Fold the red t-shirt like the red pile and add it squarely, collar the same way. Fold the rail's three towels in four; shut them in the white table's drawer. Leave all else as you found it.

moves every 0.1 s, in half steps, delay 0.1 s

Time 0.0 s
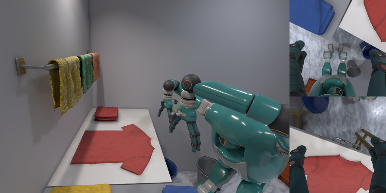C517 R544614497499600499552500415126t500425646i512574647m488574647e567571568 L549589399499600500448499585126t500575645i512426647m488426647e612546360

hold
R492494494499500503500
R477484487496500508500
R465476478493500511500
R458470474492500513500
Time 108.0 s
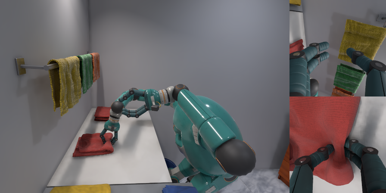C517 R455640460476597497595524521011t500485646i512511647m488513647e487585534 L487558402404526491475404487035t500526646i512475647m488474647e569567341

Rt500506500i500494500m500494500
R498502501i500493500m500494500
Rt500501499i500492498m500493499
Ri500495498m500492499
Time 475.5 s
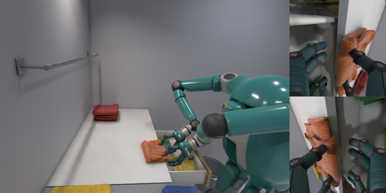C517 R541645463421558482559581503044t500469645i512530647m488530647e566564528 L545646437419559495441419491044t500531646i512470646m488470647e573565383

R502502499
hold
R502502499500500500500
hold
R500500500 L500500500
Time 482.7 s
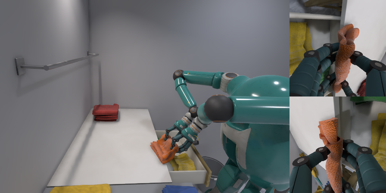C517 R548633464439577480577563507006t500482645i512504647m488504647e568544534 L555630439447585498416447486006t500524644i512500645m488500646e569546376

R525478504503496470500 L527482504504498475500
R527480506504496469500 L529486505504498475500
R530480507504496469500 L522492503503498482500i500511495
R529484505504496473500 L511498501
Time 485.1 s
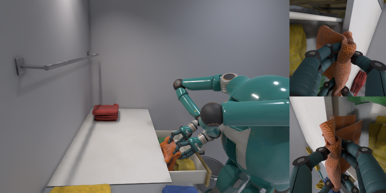C517 R553640465424561477561579507005t500481645i512503647m488504647e570562534 L558640439422561490440421487006t500524645i512501645m488501646e574559394

hold
hold
hold
hold
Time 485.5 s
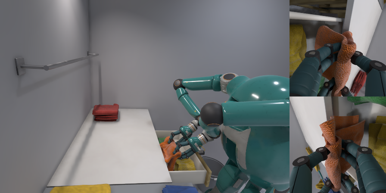C517 R553640465424561477561579507005t500481645i512503647m488504647e570562534 L558640439422561490440421487006t500524645i512501645m488501646e574559394

hold
hold
hold
hold
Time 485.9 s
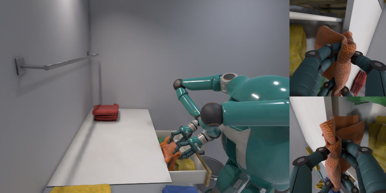C517 R553640465424561477561579507005t500481645i512503647m488504647e570562534 L558640439422561490440421487006t500524645i512501645m488501646e574559394

hold
hold
hold
hold
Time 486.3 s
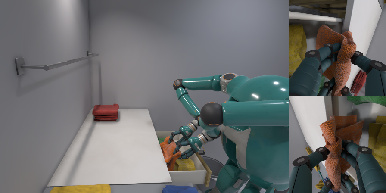C517 R553640465424561477561579507005t500481645i512503647m488504647e570562534 L558640439422561490440421487006t500524645i512501645m488501646e574559394

hold
hold
hold
R500510500 L500508500
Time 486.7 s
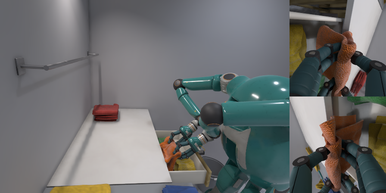C517 R553640465424561477561579507005t500481645i512503647m488504647e570562534 L558640439422561490440421487006t500524645i512501645m488501646e574559394

R502518499 L500516500
R502522499501502502500 L500520500
R500520500 L500520500499500503500
R502520499 L502520499
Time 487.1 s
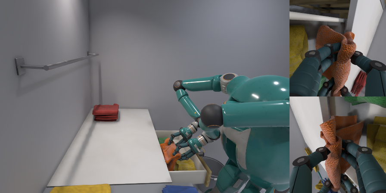C517 R553643465424561477561579507005t500481645i512503647m488504647e570565534 L558643439422561490440421487006t500524645i512501645m488501646e574561394

R503518501 L502520499
R504518501 L503520501
R506518500 L506518500
R515514501499502498500 L513514502501502497500
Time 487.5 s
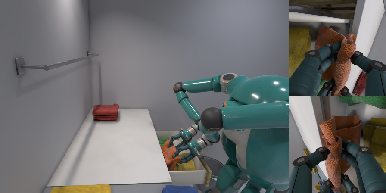C517 R554647466424560477561579507005t500481645i512503647m488504647e571568533 L558648439421561490441421487006t500525645i512501645m488501646e575565395

R524512503499502496500 L522512503501502496500
R528512503500502494500e503510495 L528512503500504494500
R533512504501502491500e500510494 L530512503501504491500
R533510504503502489500 L530512503502504487500
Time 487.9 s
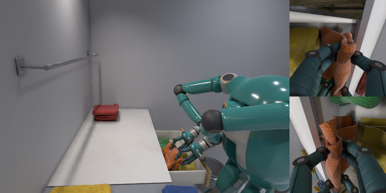C517 R558650466425563478563577506005t500481645i512503647m488504647e571572532 L563651440423563491438422488006t500524645i512501645m488501646e576567396

R533510504501504485500 L530512503503504482500
R528508503501504483500 L526510502504506480500
R527510504501502478500 L524512503505506477500e492488482
R522510503502500474500 L520512502504504473500
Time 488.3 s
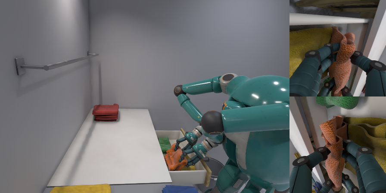C517 R565653467432571481571570505005t500481645i512503647m488504647e572573532 L569653441431572496429431489006t500524645i512501645m488501646e576567393

R520510502501500472500 L515510501504504473500
R518512503501502472500 L513508500504504473500
R513510502502502474500 L511508501502502474500
R509508503503500476500 L507508502503502476500
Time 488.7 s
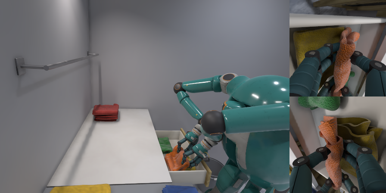C517 R570656468447583482584554505005t500482645i512504647m488505647e571567533 L574656441446584500416447489006t500524644i512500646m488501646e574565388

R507508502503498476500 L506508500503502478500
R507506502501498478500 L504506501504502480500
R504506501502500480500 L504506501502500480500
R504506501502500480500 L504506501501500483500i500511494
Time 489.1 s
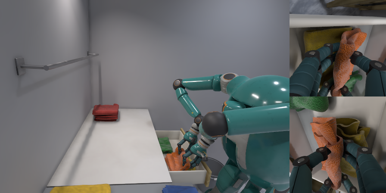C517 R573657468463591483592539507005t500482645i512504647m488505647e569561533 L575658442461592503408462490006t500523644i512500646m488500647e572564382

R504506501501500483500 L502506499501502483500e496492489
R503506501501500485500 L502506499501502485500
R501504502501500485500 L500504500502500487500
L500502500501500491500
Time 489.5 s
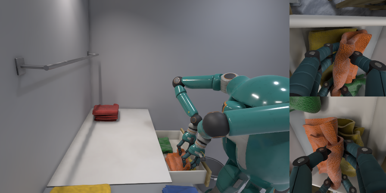C517 R574659468475595484596527507005t500482645i512504647m488505647e567557532 L576659442473596504404474490006t500523644i512500646m488500647e572563380

hold
hold
hold
hold
R500502500499500498500
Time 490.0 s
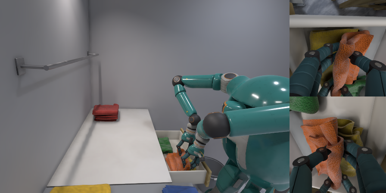C517 R574659468478596484597523507005t500482645i512504647m488505647e566556531 L576660442477597504403477490006t500523644i512500646m488500647e572563378

hold
hold
R498500501 L497500499
R496500499 L496502499
R494500500 L493502498
